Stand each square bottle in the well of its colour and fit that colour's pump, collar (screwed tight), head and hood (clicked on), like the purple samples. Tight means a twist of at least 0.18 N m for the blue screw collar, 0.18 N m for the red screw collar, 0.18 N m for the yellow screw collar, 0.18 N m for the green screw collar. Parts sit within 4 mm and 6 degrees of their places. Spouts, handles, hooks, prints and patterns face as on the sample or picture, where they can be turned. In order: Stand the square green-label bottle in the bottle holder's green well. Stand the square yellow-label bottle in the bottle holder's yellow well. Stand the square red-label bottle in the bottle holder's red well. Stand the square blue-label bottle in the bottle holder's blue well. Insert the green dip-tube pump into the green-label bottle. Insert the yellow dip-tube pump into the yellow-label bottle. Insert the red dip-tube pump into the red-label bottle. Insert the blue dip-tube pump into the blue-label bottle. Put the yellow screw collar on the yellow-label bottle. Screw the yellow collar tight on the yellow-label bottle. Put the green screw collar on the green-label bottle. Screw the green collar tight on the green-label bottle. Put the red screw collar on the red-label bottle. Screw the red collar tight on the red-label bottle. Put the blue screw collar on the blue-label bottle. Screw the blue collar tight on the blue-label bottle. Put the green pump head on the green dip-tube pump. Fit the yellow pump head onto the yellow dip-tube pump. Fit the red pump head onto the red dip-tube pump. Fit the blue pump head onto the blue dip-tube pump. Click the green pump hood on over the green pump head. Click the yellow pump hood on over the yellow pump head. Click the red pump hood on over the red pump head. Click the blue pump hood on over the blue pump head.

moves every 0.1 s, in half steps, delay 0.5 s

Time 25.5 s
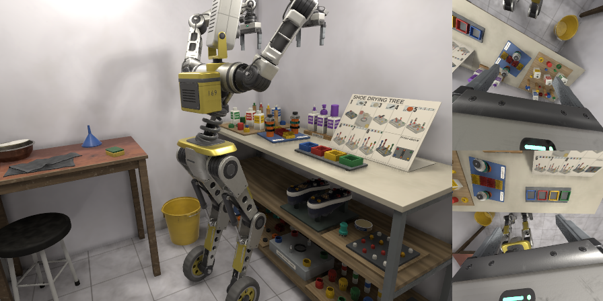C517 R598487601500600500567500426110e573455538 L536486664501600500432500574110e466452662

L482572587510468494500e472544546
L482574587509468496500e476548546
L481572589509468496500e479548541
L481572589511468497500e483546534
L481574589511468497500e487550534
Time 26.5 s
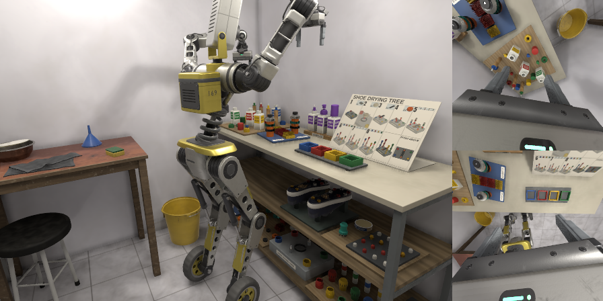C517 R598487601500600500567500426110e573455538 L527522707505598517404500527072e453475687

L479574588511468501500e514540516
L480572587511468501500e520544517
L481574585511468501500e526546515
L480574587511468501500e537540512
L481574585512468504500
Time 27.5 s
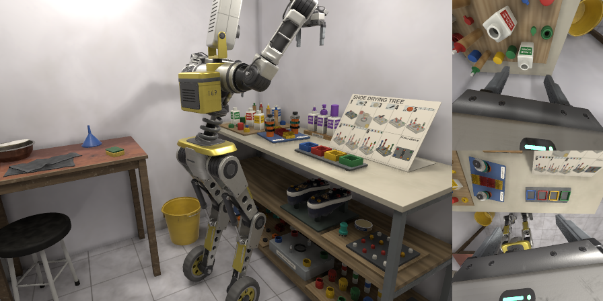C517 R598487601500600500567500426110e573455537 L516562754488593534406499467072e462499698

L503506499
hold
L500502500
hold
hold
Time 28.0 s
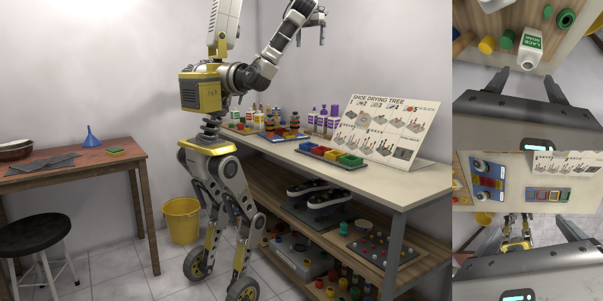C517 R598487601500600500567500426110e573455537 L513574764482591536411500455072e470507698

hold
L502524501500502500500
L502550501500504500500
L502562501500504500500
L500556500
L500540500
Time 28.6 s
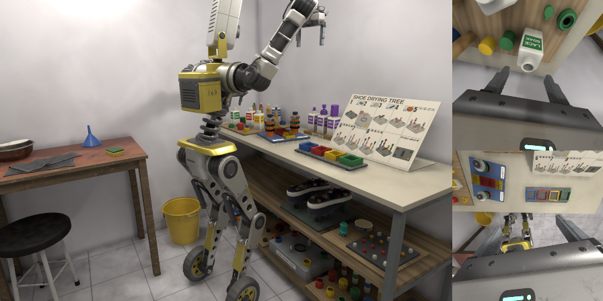C517 R598487601500600500567500426110e573455537 L513575764482591537410500456072e470508698

L500522500
hold
L500502500
L500500500500500500477
hold
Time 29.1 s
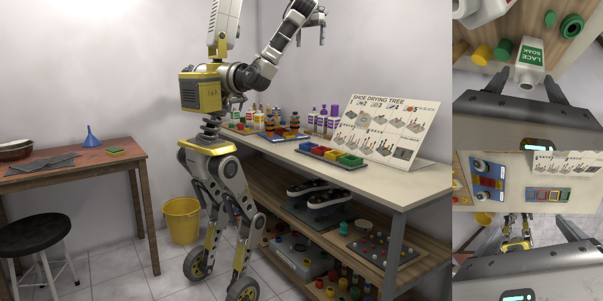C517 R598487601500600500567500426110e573455537 L513588764483591537409500457072e472514698

hold
L500500500500500500496
hold
hold
L501478498
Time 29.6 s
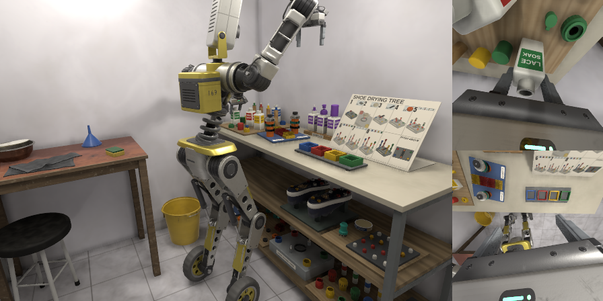C517 R598487601500600500567500426110e573455537 L513589764483591537409500458052e472515698

L504452497500502500500
L506424492500506500500
L511408483500508500500
L522402471500508500500
L532406456500508500500
L542418440499508502500e499448488
L550432429499508502500
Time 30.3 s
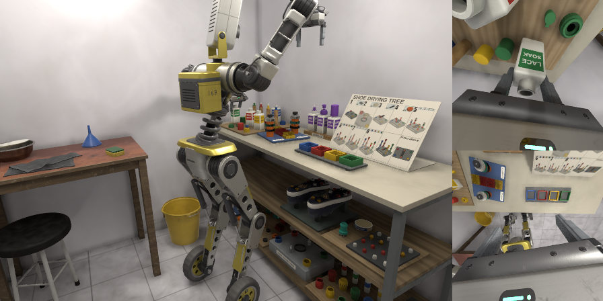C517 R598487601500600500567500426110e573455537 L514580764484591537409500459052e470510698

L557450419500510500500
L563464413498510499500
L564476411498508499500
L564484409500508500500
L564488409500510500500
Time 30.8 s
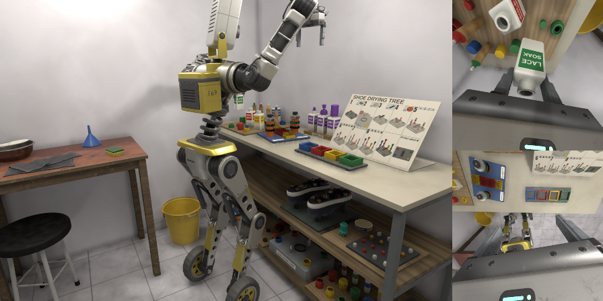C517 R598487601500600500567500426110e573455538 L523557751486591539406500467052e468497696

L564490411500510500500e547480479
L557494419500508500500
L550496429500506500500
L536496447498504499500
L525498465498504499500
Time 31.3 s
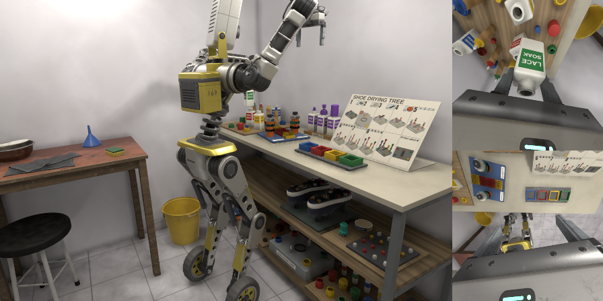C517 R598487601500600500567500426110e573455538 L540550727490591540403500475052e475491693

L513498484
hold
L500500500
hold
hold
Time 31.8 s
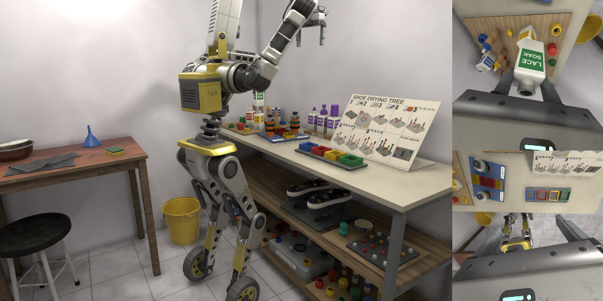C517 R598487601500600500567500426110e573455538 L552549711492591540402500480052e485488688

B500500496
B500500488
B500500478
R501500498 B500500468
B500500460
R501500498 L501500498 B500500452
B500500445
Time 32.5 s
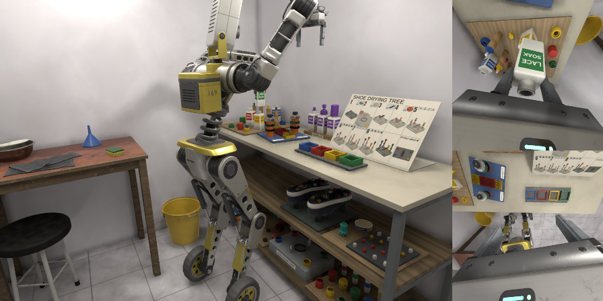C517 R598487601500600500567500425110e573455537 L553549710493591540402500481052e485488688

L503500499 B500500438
R499500497 L503498499 B500500432
B500500427
B500500423
B500500420
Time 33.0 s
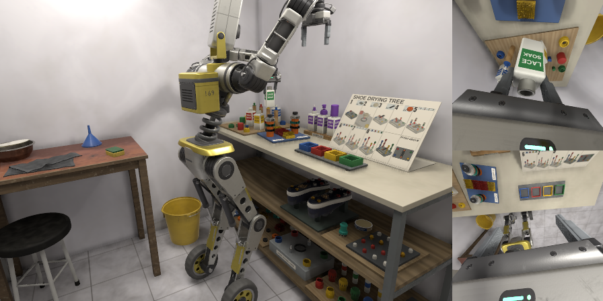C517 R601487584500600500555500417110e566455523 L572549698498591540400500495052e504488687

B500500417
B500500416
B500500417
B500500418
L500500500 B500500420
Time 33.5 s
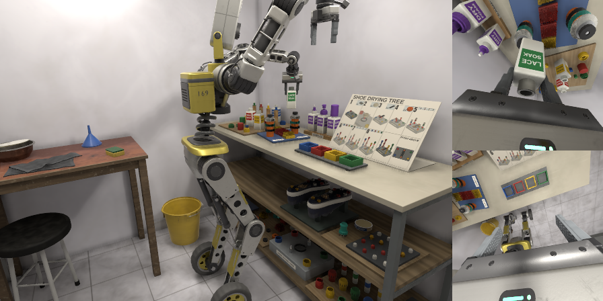C517 R599487553500600500531500405110e548455503 L601549671509591539402500522052e534488677

B500500423
B500500427
B500500431
B500500437
B500500445
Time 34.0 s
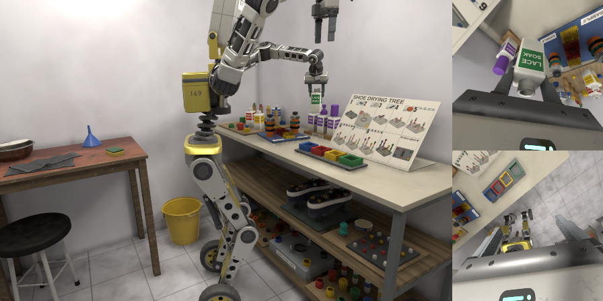C517 R587487519500600500501500400110e523455487 L625549631521591535414500550052e562488657

L499500502 B500500452
B500500460
R502500501 B500500469
L499500502 B500500478
L501500503 B500500486
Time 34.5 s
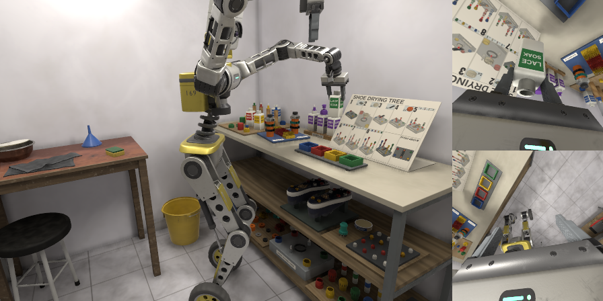C517 R569487495500600500475500403110e501455480 L634549594529591529429500571052e580488636

R501500503 L501500503
hold
hold
hold
hold
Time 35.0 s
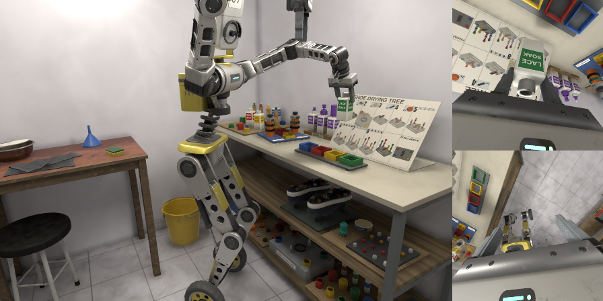C517 R559487486500600500464500407110e491455479 L635549576532591525439500579052e586488626

L497512483500502500500
L495528461502506501500
L491544439502508501500
L489552425500510500500
L487560415498512499500
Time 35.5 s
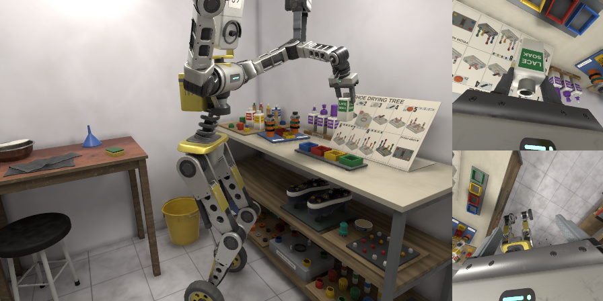C517 R559487486500600500463500407110e491455479 L635549575532591524439500579052e586488626

L488564413498514499500
L488566413501514498500
L488566418501512498500
L491560435500508500500
L495550457498506499500
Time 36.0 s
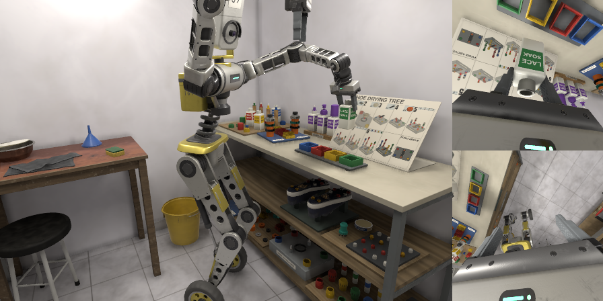C517 R559487485500600500463500407110e491455479 L634557564533591523443499582052e587493616

L498534479
L499518493
L500506500
L499502502
hold
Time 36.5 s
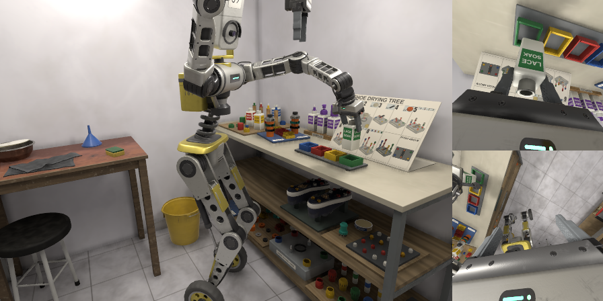C517 R559487485500600500463500407110e491455479 L631574542536591520452499588052e586505596

L500500500
hold
hold
L502504501
L503510504
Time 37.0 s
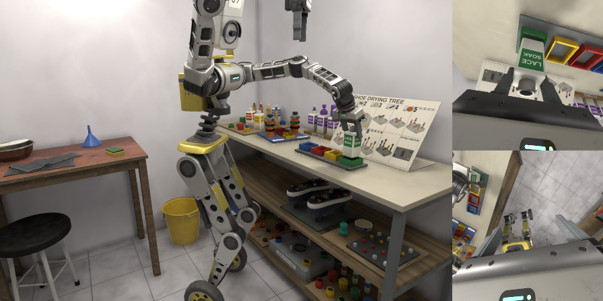C517 R559487485500600500463500407110e491455479 L631579539536591519453500588052e585508593

L503518504
L501524503
L500530500
L501534503
L500528500
L499516502
L499506502
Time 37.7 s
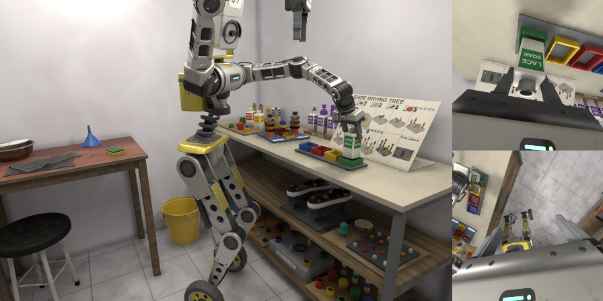C517 R559487485500600500463500407110e491455479 L631582540537591519453500588052e585510593

hold
hold
L499502502502500501520
hold
hold
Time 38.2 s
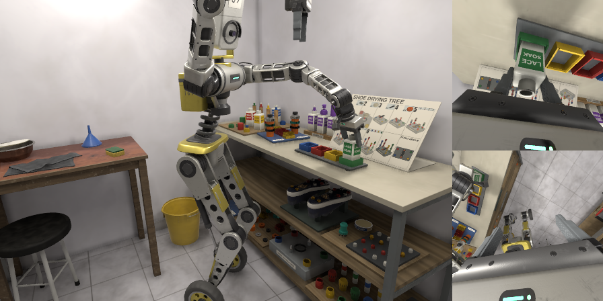C517 R559487485500600500463500407110e491455479 L631588540537591519453501589052e585514592

hold
L501486498
L501464498
L499446502499498502500
L495436509
L489440526498498504500
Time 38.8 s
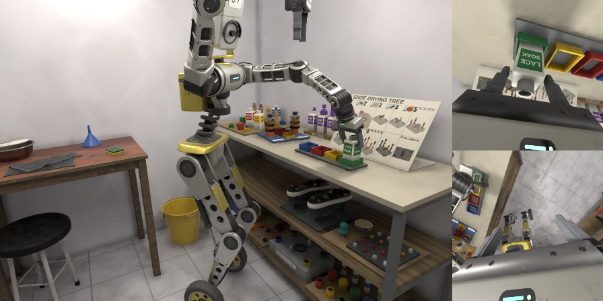C517 R559487486500600500463500407110e491455479 L631589540536591519454500589072e585514592

L478452552497496505500
L468466576496494507500e514448586
L460474592496492507500e511452598
L456482603495492509500
L454488607495492509500
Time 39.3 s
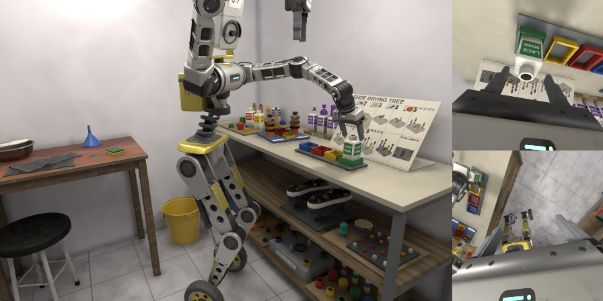C517 R559487485500600500463500407110e491455479 L630577541535592519453500588072e586505597

L454492607495492509500
L452496606495492509500
L454500607497492510500
L454502607497494510500
L454502607495494509500
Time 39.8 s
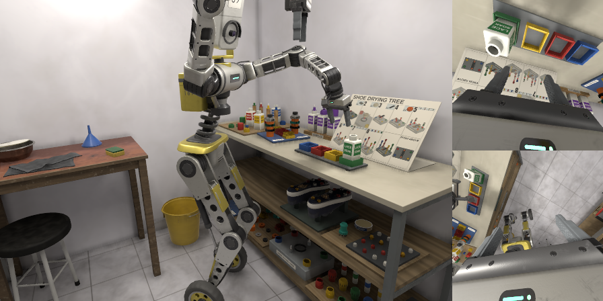C517 R559487485500600500463500407110e491455479 L621569563529594517448501585072e588495624

L454502607495492509500
L454504607495492509500
L454504607495492509500
L454502607495492509500
L454502607496492507500
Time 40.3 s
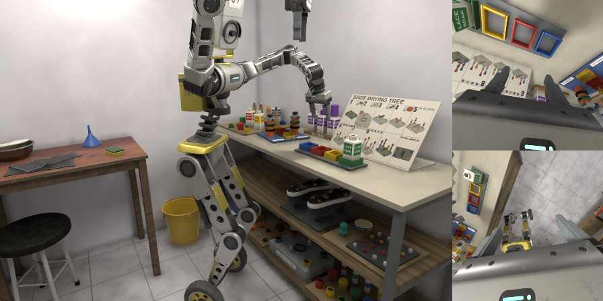C517 R559487485500600500463500407110e491455479 L608568591521597514443500582072e581495654

L455502605496494507500
L455504605495494509500
L455502605495492509500
L454504607496492507500
L454504607495492506500e377554520
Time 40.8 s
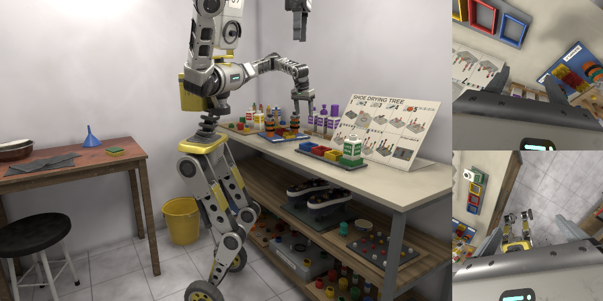C517 R559487486500600500463500407110e491455479 L596568619513599510437500578072e560508683

L454504607494494508500e381520513
L456502608495494509500e390490509
L456502608496492507500e401474501
L456502608496492507500e410462496
L456502608495492506500e421464491
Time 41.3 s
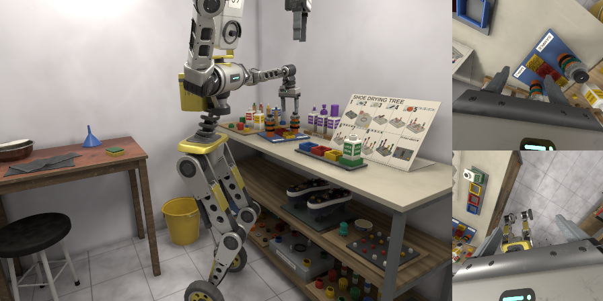C517 R559487486500600500463500407110e491455479 L584569647506600505433501574072e527529695

L455502605495494506500e437482488
L455504605495494506500e450490488
L455506605494492508500e460476491
L455504605494492508500e476470494
L457504602495494506500e482480495
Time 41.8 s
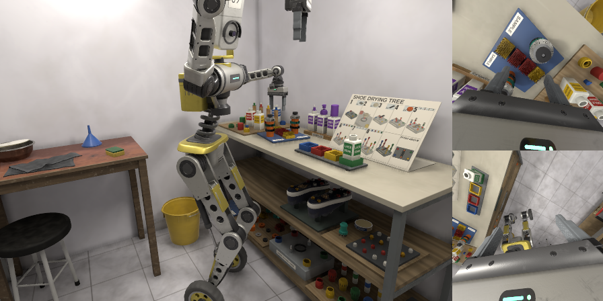C517 R559487486500600500463500407110e491455479 L571570675500600499428500569072e501523695

L458508600495494504500e492494498
Re500498500 L462510588495494504500e502500501
L470512568e507500504
Re499494497 L483514541499500502500e508502502
L494514517501500503500
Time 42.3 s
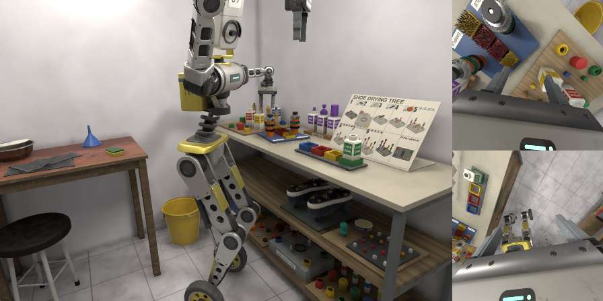C517 R559487485500600500463500407110e491455479 L559571703494600492424500564072e492519693

L501510503
hold
hold
hold
hold
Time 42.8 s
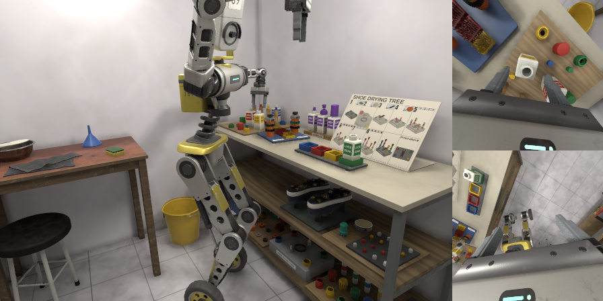C517 R559487486500600500463500407110e491456480 L551574720492599489422500562072e492519693

L502506496
L504514493
L504532493
L502548496500498500500
L500554500
L499550502e503522499
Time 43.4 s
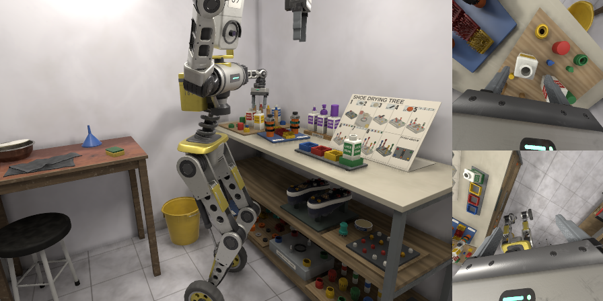C517 R559487485500600500463500407110e491455479 L552575721491599489422500562072e493519693

L500536500
L500520500
L500508500
hold
hold
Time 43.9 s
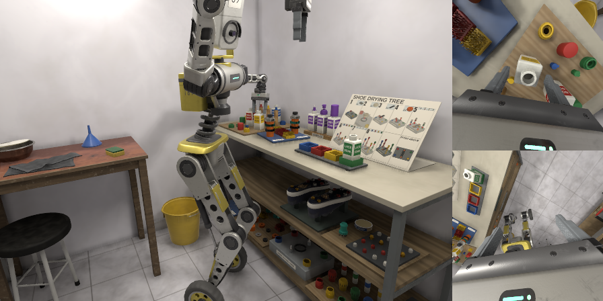C517 R559487486500600500463500407110e491455479 L552585720491599489421499561072e493522693

L500500500500500500477
hold
hold
hold
hold
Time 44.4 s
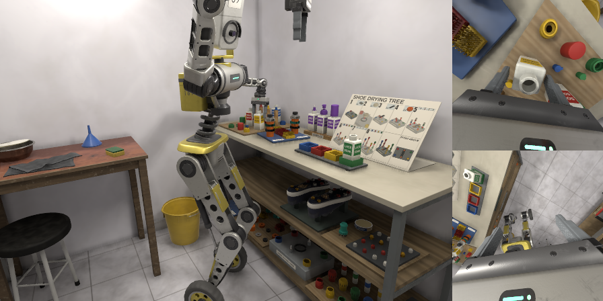C517 R559487485500600500463500407110e491455479 L552589720491599489421500561072e494524693

L500500500500500500496
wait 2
L500476500
L502450496
L503424490
L507408481498502499500e496478500
Re500500500 L512402468498504499500e496466500
L520404452500504500500e500454500
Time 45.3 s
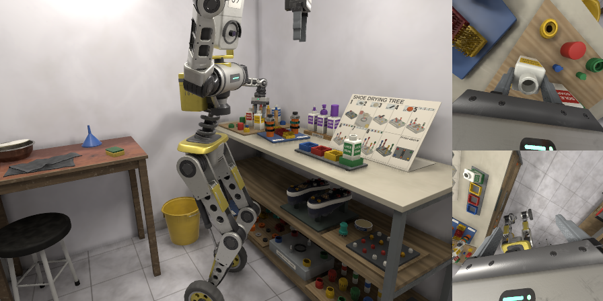C517 R559487486500600500463500407110e491455479 L552589720491599489421500561052e494523693

Re500500500 L527414435500504500500e507444499
L534428421500506500500e513448500
L537446411499508502500e521462502
L540458404497508501500e528462503
L540474399498506499500e531474505
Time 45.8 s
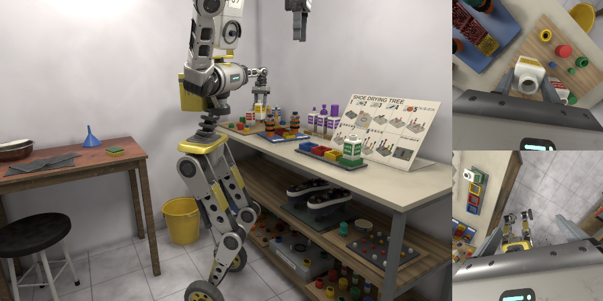C517 R559487486500600500463500407110e490454479 L554567714492599489422500563052e492514693

L541484398498506499500e543488508
L544492397498508499500
L544498397498508499500
L543504394500508500500
L542508396500508500500
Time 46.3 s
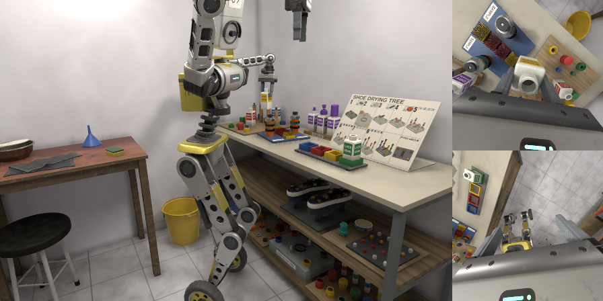C517 R559487486500600500463500407110e491455479 L564551692490599490426500567052e498503693

L544512397498508499500
L543516398498508499500
L541520398500508500500
L541520398500508500500
L543522398498506499500
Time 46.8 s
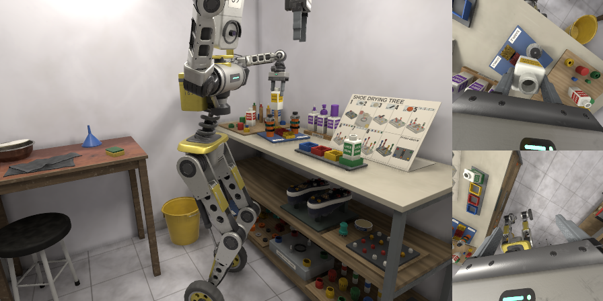C517 R559487485500600500463500407110e490455479 L575550664490599491431500572052e517504696

L543524398498506499500
L543524398498508499500
L541524398500508500500e600542432
L541524398500508500500
L541524398501508498500
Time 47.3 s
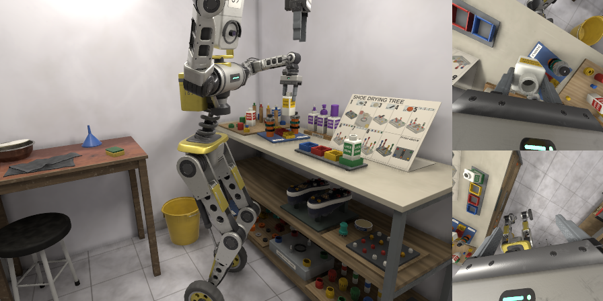C517 R559487485500600500463500407110e490455479 L587555637489599492436500577052e545513691

L541526398498508499500
L543526398498508499500
L543526398498508499500
L543528398499508497500
L542528400499508497500
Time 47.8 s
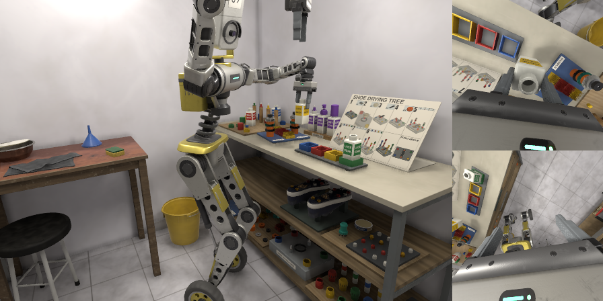C517 R559487485500600500463500407110e491455479 L598561610488599492442500581052e571525672

L542530400500508500500
L541532402500508500500
L539534407498506499500
L531536426498506499500
L523532451
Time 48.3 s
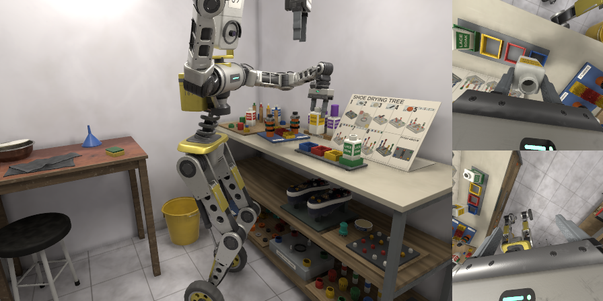C517 R559487485500600500463500407110e491455479 L609568583488599493448500585052e586531647

L513524475499502497500
L505516494
L502508501
hold
hold
